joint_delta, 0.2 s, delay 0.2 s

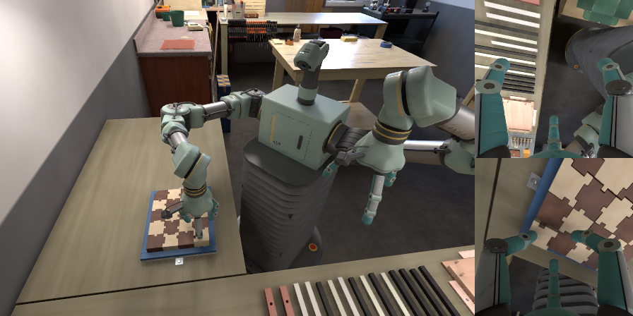R joints 99 12 -87 79 -122 118 -22, 537 -19 68, 0 0 -100, -65 -76 0, 62, tips 0 -39 146, 33 20 146, -34 20 147. L joints 151 57 -107 109 -105 146 -92, 317 312 291, 0 0 -100, 0 -100 0, 142, tips 0 82 147, 71 -41 147, -71 -41 147. Torso joints 249. Base. Camera 802 347 703, -58 -49 -64, -66 75 3

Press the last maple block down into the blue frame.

R481522516538478513509501t500500500i500500500m500500500 L500501499500499500499500 B500500500
